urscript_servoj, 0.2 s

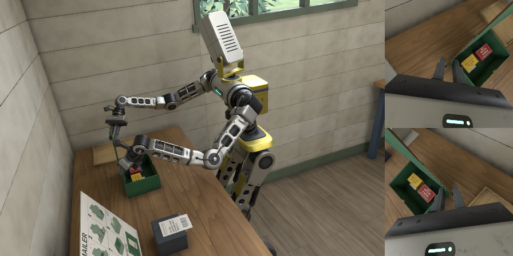R joints 63 16 -25 51 64 -76 -45, 673 -139 189, 39 59 -71, 83 -56 -2, 19. L joints 53 24 -20 72 57 -82 -29, 638 203 191, 46 -46 -76, -69 -72 2, 19. Torso joints 407. Base. Camera 556 1304 892, -19 -87 -45, -96 27 -10
servoj([1.0928, 0.2791, -0.4445, 0.8966, 1.1180, -1.3318, -0.7857]) # right
rq_move(210) # right
servoj([0.9282, 0.4225, -0.3513, 1.2486, 0.9871, -1.4381, -0.5010]) # left
rq_move(211) # left
set_torso([0.407])
set_base([0.000, 0.000, 0.0000])

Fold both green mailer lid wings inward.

servoj([1.0018, 0.3165, -0.4437, 1.0890, 1.1013, -1.3506, -0.6775]) # right
rq_move(233) # right
servoj([0.8523, 0.4401, -0.3421, 1.3918, 0.9787, -1.4513, -0.4175]) # left
rq_move(232) # left
